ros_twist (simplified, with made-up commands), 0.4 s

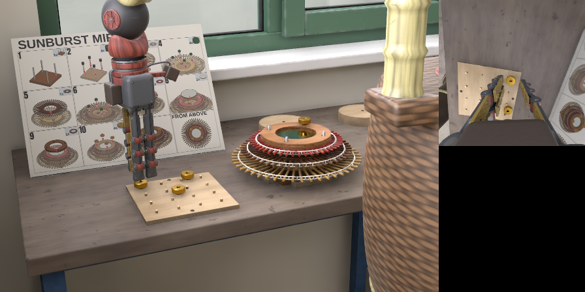R 451 457 56, 0 -1 -100, 95 30 0, 38. Camera -647 569 474, 92 -23 -33, -25 -97 -3

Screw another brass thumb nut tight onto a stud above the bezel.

twist: {linear: {x: -0.002, y: 0.000, z: -0.044}, angular: {x: 0.00, y: 0.00, z: 0.00}}
gripper: {position: 0.038}
